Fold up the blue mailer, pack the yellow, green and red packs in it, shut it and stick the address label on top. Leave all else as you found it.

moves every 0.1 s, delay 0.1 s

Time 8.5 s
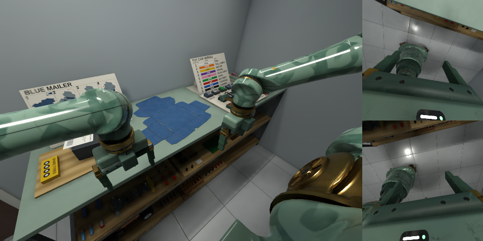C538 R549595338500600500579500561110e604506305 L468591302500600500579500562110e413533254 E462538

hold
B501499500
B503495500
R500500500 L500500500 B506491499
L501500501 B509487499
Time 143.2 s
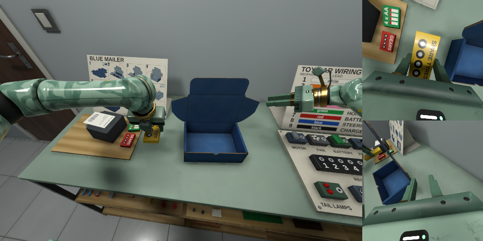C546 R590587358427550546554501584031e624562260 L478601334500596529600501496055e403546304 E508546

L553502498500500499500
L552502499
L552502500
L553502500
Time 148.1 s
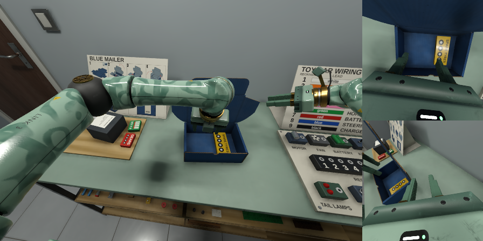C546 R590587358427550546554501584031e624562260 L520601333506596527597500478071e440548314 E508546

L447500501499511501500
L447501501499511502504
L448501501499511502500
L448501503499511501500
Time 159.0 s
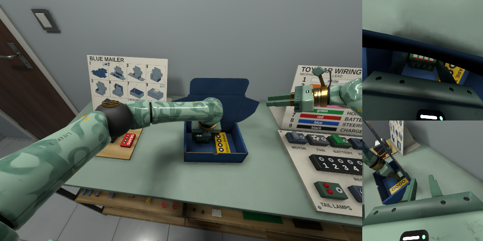C546 R590587358427550546554501584031e624562260 L527629344500598520600500498073e459562309 E508546

hold
L500489498
L500477497
L500465495
L498455494
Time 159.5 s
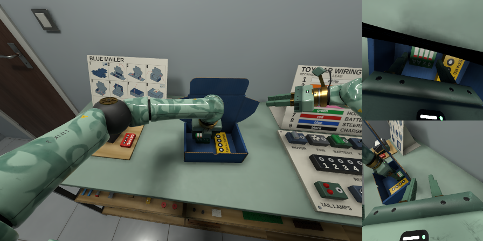C546 R590587358427550546554501584031e624562260 L527625343501598521600500498073e458560310 E508546

L494452493
L487456492
L471471492499501501500
L456487492499502501497
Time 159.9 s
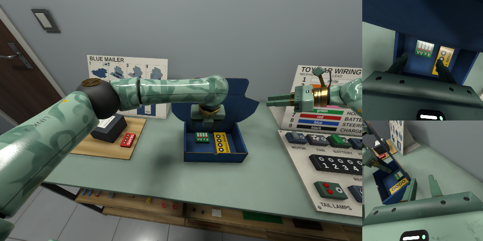C546 R590587358427550546554501584031e624562260 L524605340501598521600500498073e452548313 E508546

L450496492
L449499493499501500500
L449500493
L449500492499501501500
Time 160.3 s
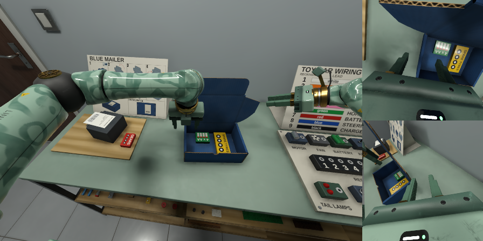C546 R590587358427550546554501584031e624562260 L504602337501598521600500496070e431545314 E508546

L449500493
L448501494499501500500
L448502494499502500500
L449502495500502501500
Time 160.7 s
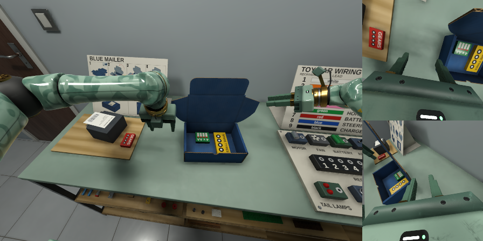C546 R590587358427550546554501584031e624562260 L478602335502598520600499494070e404545305 E508546

L449503495500503501500
L449504496499503501500
L449504497500503501500
L452503497500503500500
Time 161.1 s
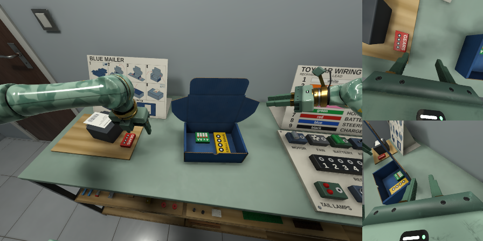C546 R590587358427550546554501584031e624562260 L456603333502598520599500489070e386547291 E508546

L461502497500503500500
L472502498
L486501500
L496500500
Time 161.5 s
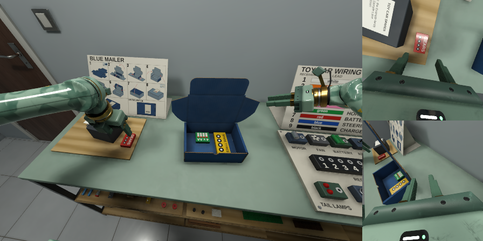C546 R590587358427550546554501584031e624562260 L442604332503598520599500486070e378547282 E508546

hold
hold
L500507504
L501517510
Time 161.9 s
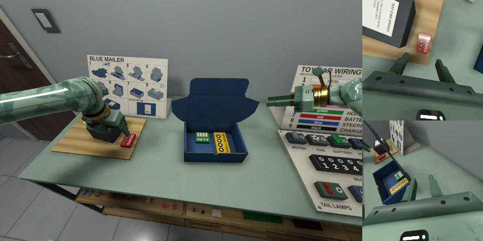C546 R590587358427550546554501584031e624562260 L441605333503598520599500486070e378547281 E508546

L502526515500499500500
L502532517500499500500
L501531512
L500528506
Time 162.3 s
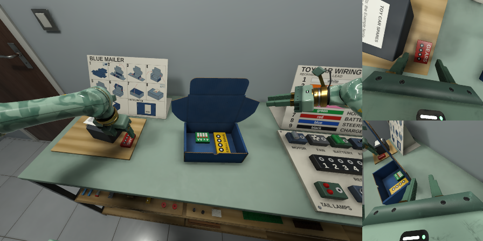C546 R590587358427550546554501584031e624562260 L441617339503598519599500487070e381551285 E508546

L500524502
L500519500
L500510499
hold
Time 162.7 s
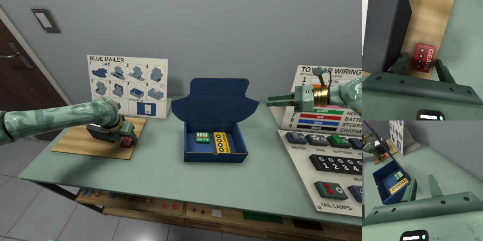C546 R590587358427550546554501584031e624562260 L441627340503598520599500487070e383556286 E508546

L500500499
L500500499500500500495
hold
L500499500500500500495
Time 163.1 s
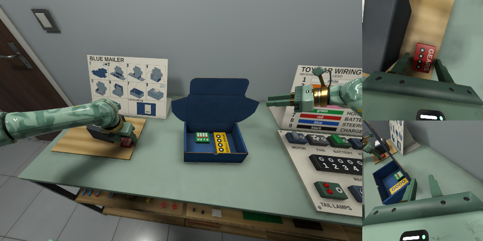C546 R590587358427550546554501584031e624562260 L441627340503598520599500487065e383557286 E508546

hold
L500499500500500500495
hold
L500500499500500500495
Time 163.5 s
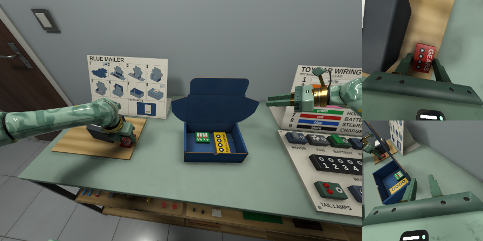C546 R590587358427550546554501584031e624562260 L441627340503598520599500487055e383557286 E508546

hold
L500500499500500500495
L500499500
L500499500500500500495
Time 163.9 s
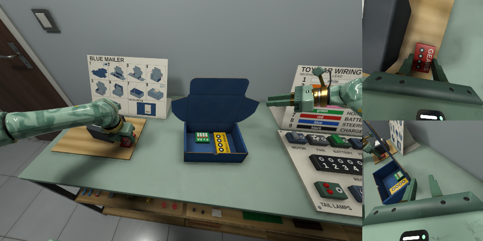C546 R590587358427550546554501584031e624562260 L441627340503598520599500487045e383557286 E508546

hold
L500500499500500500495
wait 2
L500488500
L501475499
